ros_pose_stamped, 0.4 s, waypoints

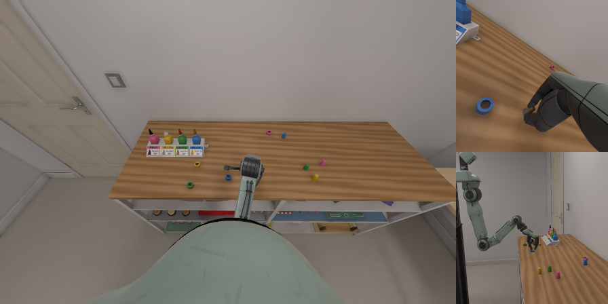R 548 -61 63, 0 -1 -100, 98 -21 0, 2, tips 19 39 148, 21 70 150, 8 52 78, -13 51 69. Base. Head 5 50. Camera 106 6 758, 64 5 -77, 8 -100 0
pose: {position: {x: 0.5483, y: -0.0608, z: 0.0631}, orientation: {x: 0.777, y: 0.630, z: -0.001, w: 0.003}}
gripper: {position: 0.0023}
thumb: {thumb_x: 0.0195, thumb_y: 0.0395, thumb_z: 0.1480}
index: {index_x: 0.0215, index_y: 0.0696, index_z: 0.1499}
middle: {middle_x: 0.0084, middle_y: 0.0522, middle_z: 0.0776}
ring: {ring_x: -0.0134, ring_y: 0.0505, ring_z: 0.0691}
base: {forward: 0.0000, left: 0.0000, turn_left: 0.000}
head: {pan: 0.080, tilt: 0.879}

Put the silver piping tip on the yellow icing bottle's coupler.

pose: {position: {x: 0.5848, y: 0.0277, z: 0.0885}, orientation: {x: 0.746, y: 0.666, z: 0.001, w: -0.001}}
gripper: {position: 0.0000}
thumb: {thumb_x: 0.0204, thumb_y: 0.0485, thumb_z: 0.1456}
index: {index_x: 0.0223, index_y: 0.0614, index_z: 0.1473}
middle: {middle_x: 0.0084, middle_y: 0.0529, middle_z: 0.0767}
ring: {ring_x: -0.0133, ring_y: 0.0511, ring_z: 0.0679}
head: {pan: 0.082, tilt: 0.880}
